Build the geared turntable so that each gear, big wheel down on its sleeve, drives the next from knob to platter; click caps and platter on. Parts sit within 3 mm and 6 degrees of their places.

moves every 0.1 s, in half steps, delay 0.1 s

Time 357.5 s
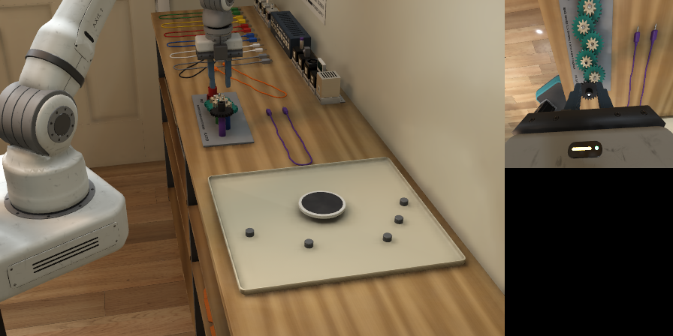C529 R479675661500600501598500519028e442565596

R522500379
R522502379
R522504379
R520506380
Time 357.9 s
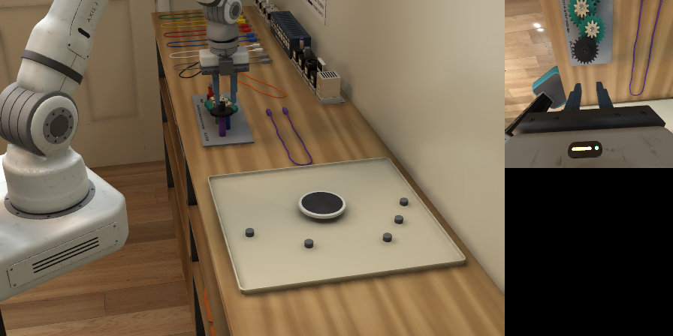C529 R483676637500600501598500520028e443555583

R522508381
R522510381
R522512379
R522512379498498499500
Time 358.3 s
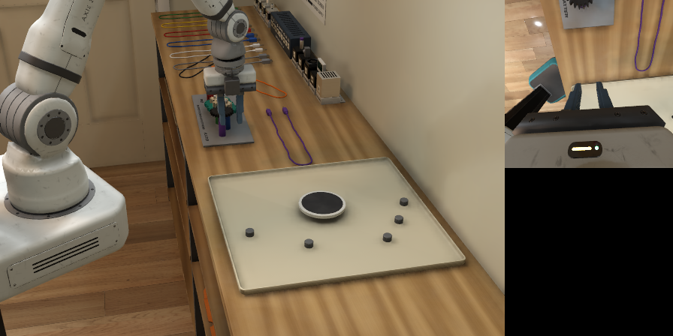C529 R487677612500600501598500520028e445549571

R522514379
R522518381
R522522381
R522524381
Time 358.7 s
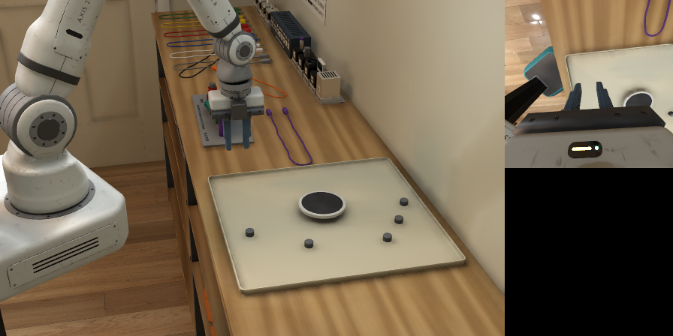C529 R491681588500600501598500521028e448545560

R522526381
R521530383
R521536383
R520544391
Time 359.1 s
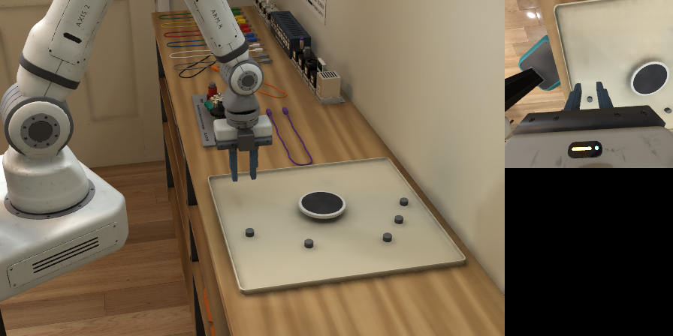C529 R495686564500600501598500521028e453546550

R519550402
R516550426
R510544456
R505528483
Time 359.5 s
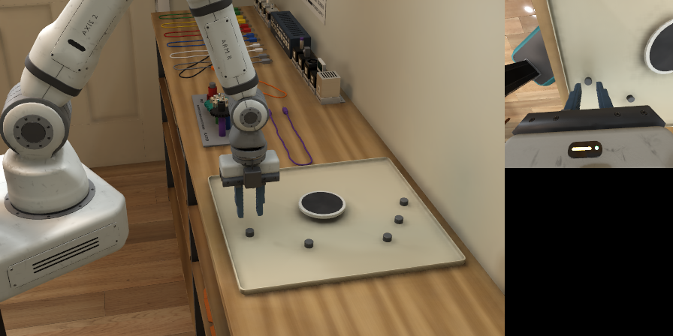C529 R498696546500600501598500521028e463550541

R502512496498498499500
hold
R500500500498500499500
hold
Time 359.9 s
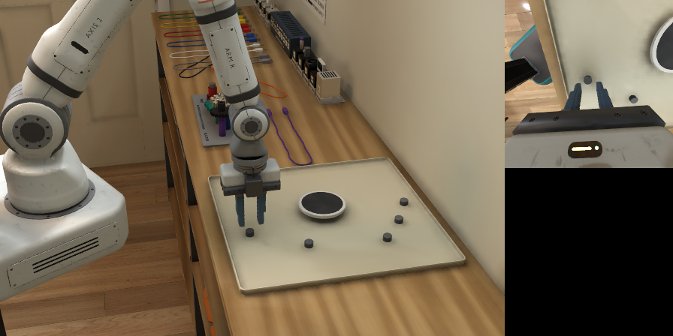C529 R498698545500600500598500522028e467553540

hold
hold
R499510502
R497520503
R497530503
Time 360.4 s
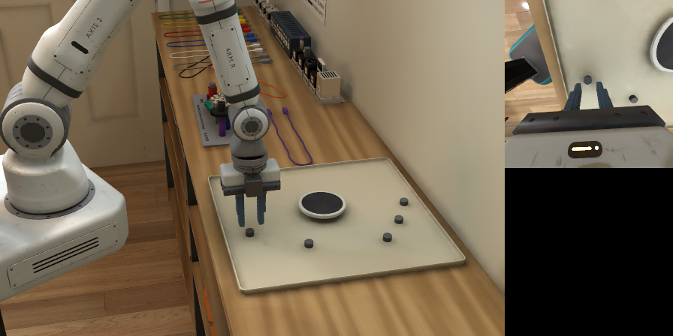C529 R498699545500600500598500521028e467553541

R497532503
R499526502
R499518502
hold
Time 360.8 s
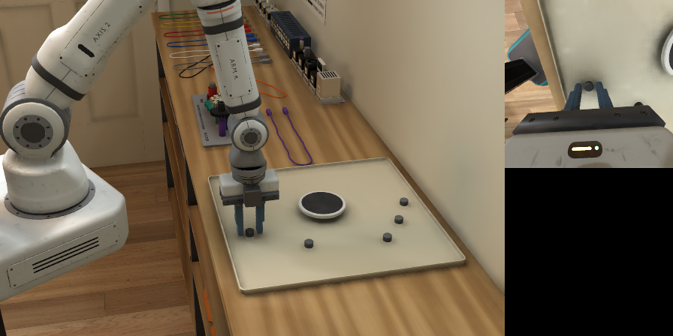C529 R498705546500600500598500521028e472557542

hold
hold
R500500500500500500481
hold
hold
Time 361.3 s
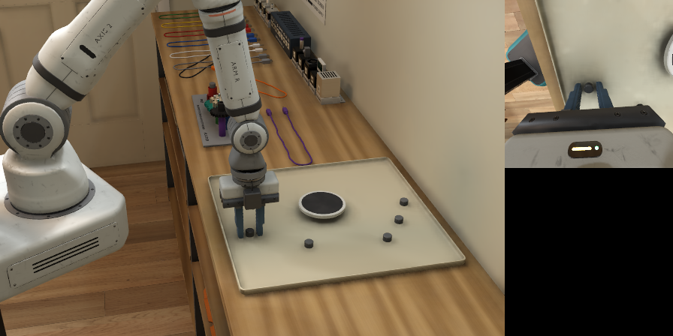C529 R498706546500600500598500521027e473558542

hold
hold
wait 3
R498482504
R498464514
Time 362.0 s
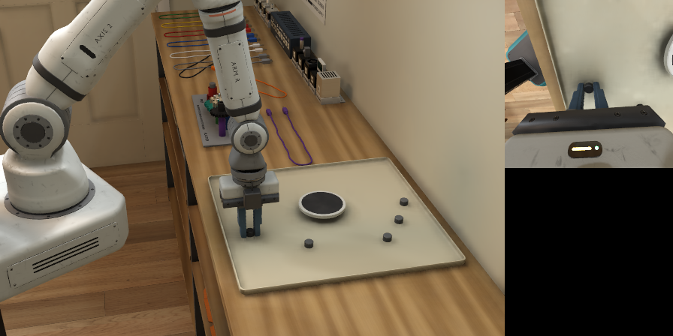C529 R498706546500600500598500521017e473558542

R493448547
R487444577
R484446600
R483452608502500501500
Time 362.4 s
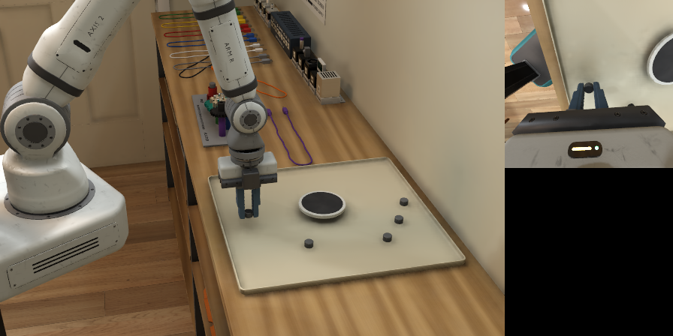C529 R497697555500600499598500521017e464552546

R484458610
R483462612
R483466614
R483468614502502501500
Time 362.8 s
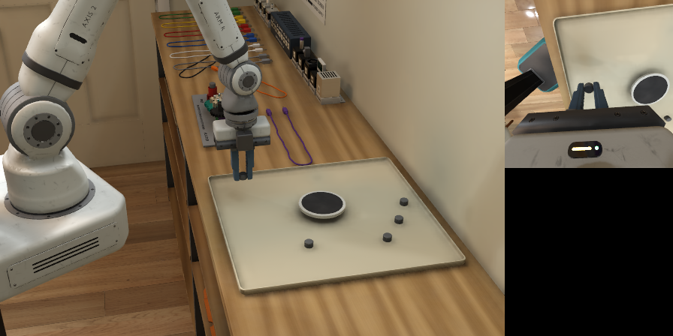C529 R494688576500600499598500521017e454548556

R484472615
R484474615
R483476614
R482476616
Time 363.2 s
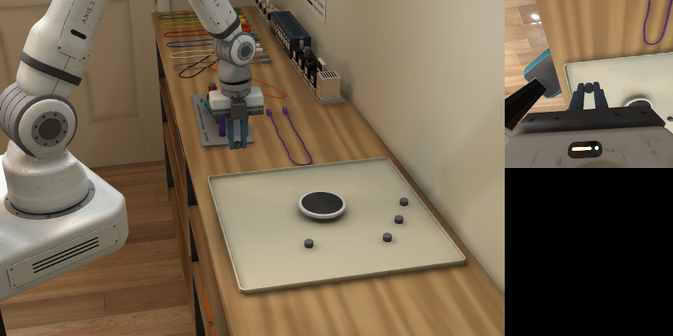C529 R490682599500600500598500520017e449548565

R482478616
R482480616
R483484614
R483486614502502501500
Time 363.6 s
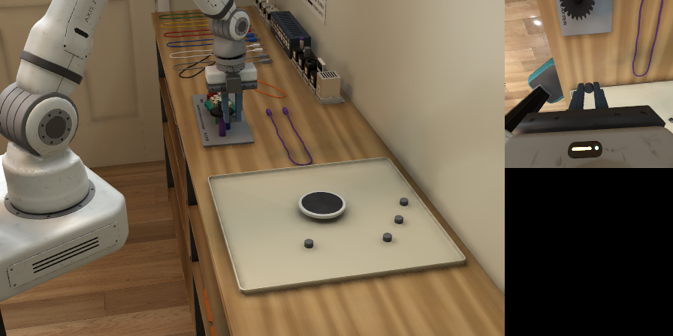C529 R487678623500600499598500520017e445551575

R483488614
R482490616
R482492616
R482496616
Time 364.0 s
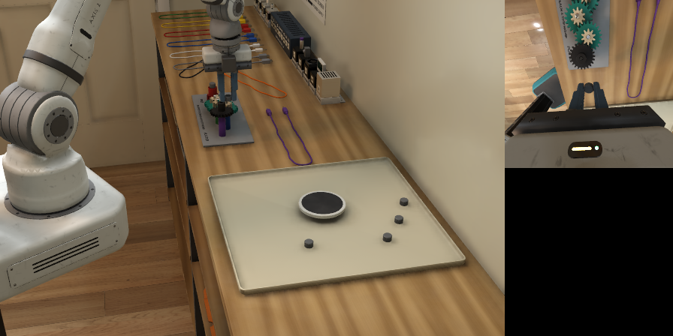C529 R483675646500600500598500519017e444558587

R484500617
R484506617
R483512614
R481518612
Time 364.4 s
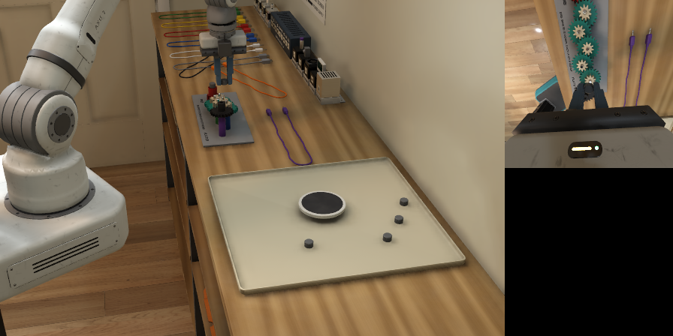C529 R480675670500600500598500519017e443569600

R482530610
R485544604502502501500
R488562586
R491570563
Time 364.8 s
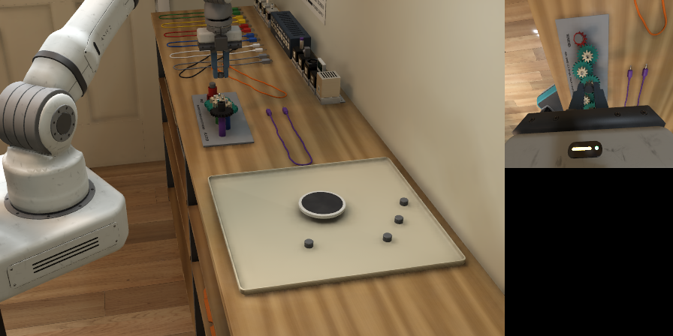C529 R477681693500600500598500519017e442589614

R493562536
R498544514
R501520503
R503506499
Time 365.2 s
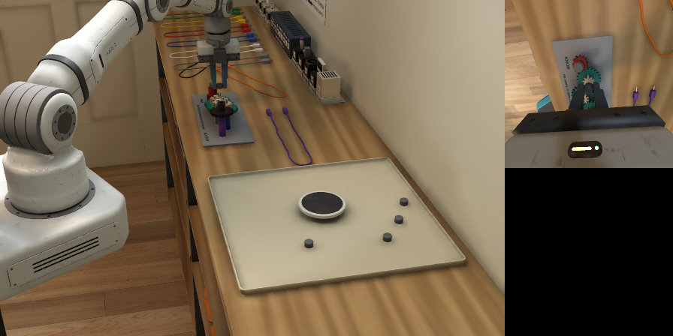C529 R475693702500600500598500518017e442605620

hold
hold
hold
R499500497
R497504497
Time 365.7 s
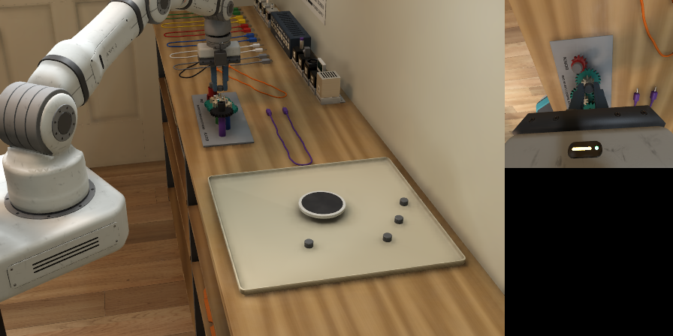C529 R476694702500600500598500518017e443605620

R497506497
R498508499
R500510500
R500510500
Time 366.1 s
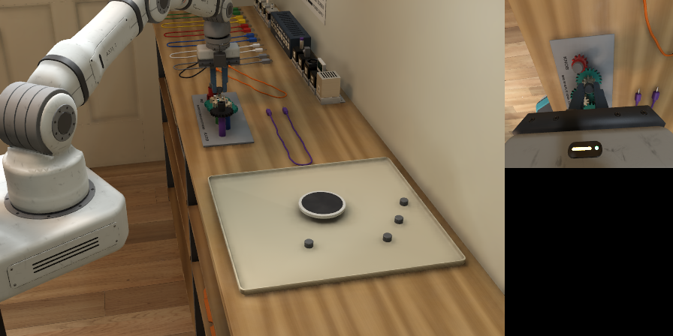C529 R475695701500600500598500518017e442605620

R500510500
R500510500
R500510500
R500510500
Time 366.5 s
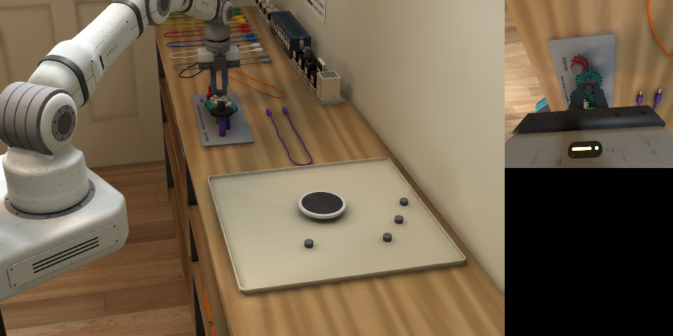C529 R475697702500600500598500518017e443607621

R500512500
R500514500
hold
R500514500
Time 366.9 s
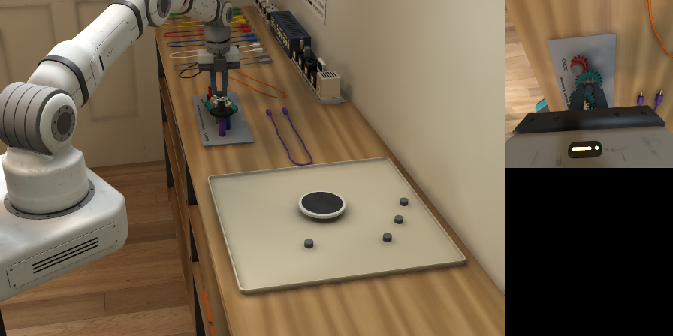C529 R475698701500600500598500518017e443607621

hold
hold
R500504500
R500498500
R500496500
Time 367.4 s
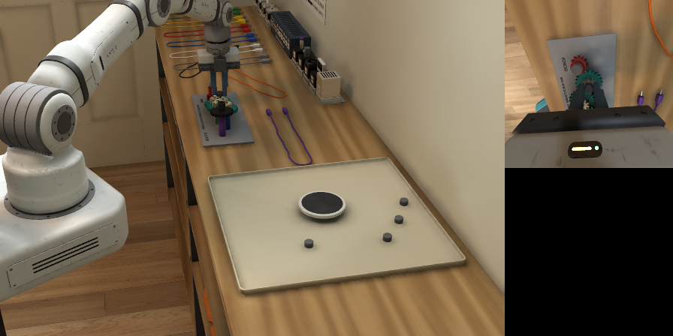C529 R475698701500600500598500518017e443607621

hold
hold
R500496500500500500515
R500496500500500500511
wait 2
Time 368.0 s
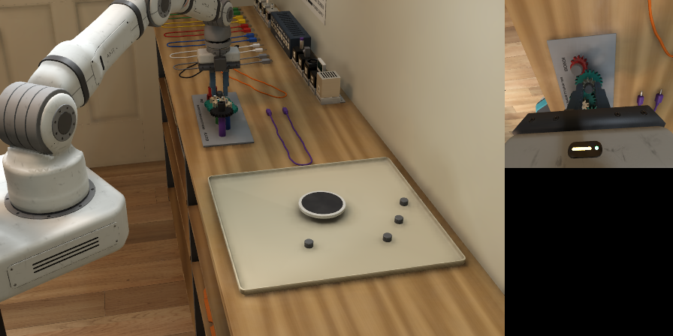C529 R475698702500600500598500518026e443607621

hold
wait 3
R501484498
R503466493
R519446469500496500500
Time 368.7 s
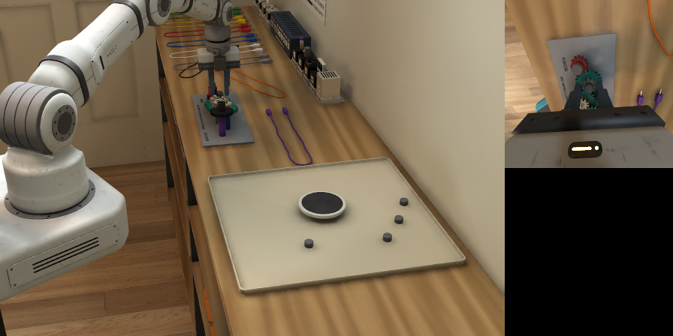C529 R475697701500600500598500518028e443606620

R538442445500494500500
R558448424500486500500
R567462413500476500500
R571474408500468500500
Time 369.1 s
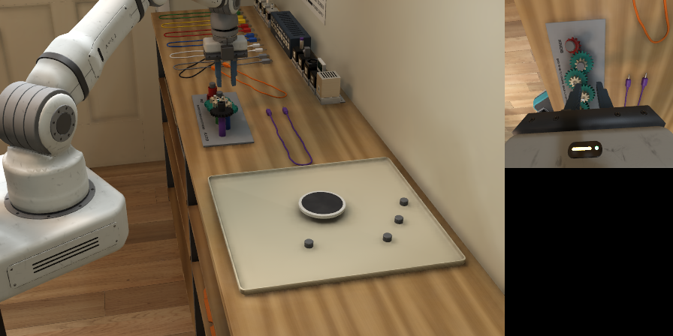C529 R480687694500600500598500521028e446592614

R574480407498464499500
R574486407498464499500
R573490409498464499500
R574494407500464500500
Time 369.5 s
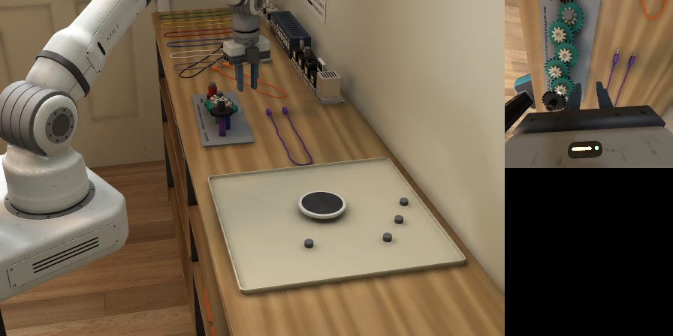C529 R497682673500600500589500546028e453581603

R575496408500464500500
R575498408500464500500
R575500408499462497500
R575500408499462497500
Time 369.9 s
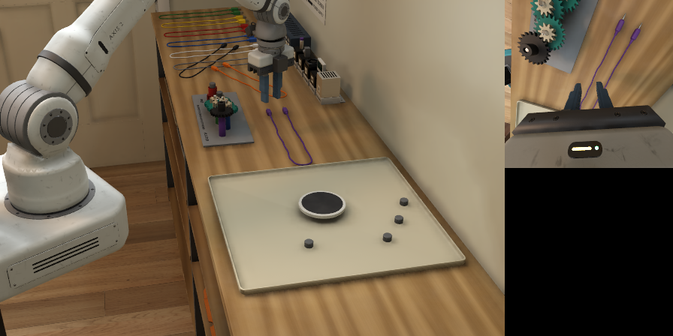C529 R512681654499600500574500567028e460575593

R577502409498464499500
R577506409500464500500
R577508409500464500500
R575508410498464499500
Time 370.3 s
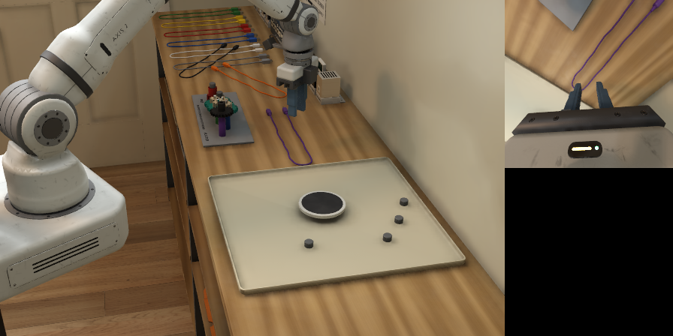C529 R527682636500600500554500584028e468574584

R576510411498464499500
R578512411498464499500
R579514410500464500500
R578514411501464498500
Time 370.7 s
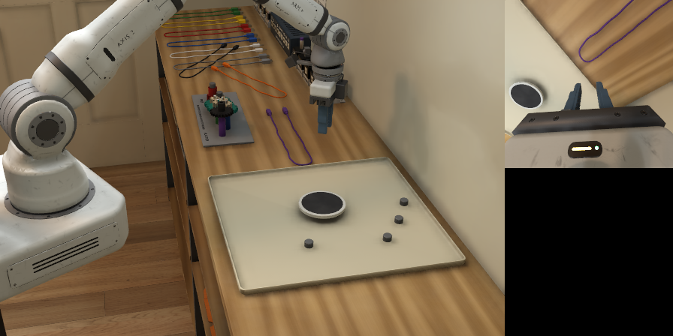C529 R543684617499600500531500595028e477576575

R576516411501464498500
R578518413499464497500
R578522413498466499500
R578524413498472499500
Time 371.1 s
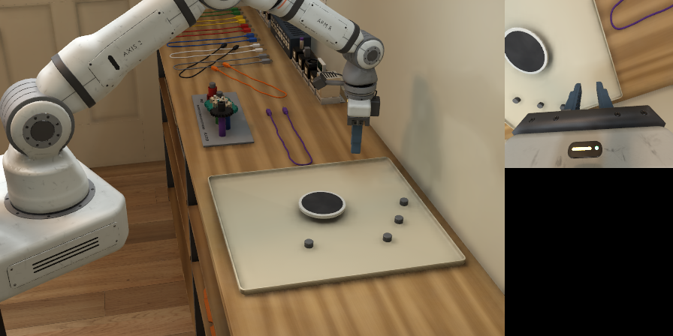C529 R559687599500600500506500600028e486582566

R577528415500478500500
R570534421501486498500
R561540432
R545536454
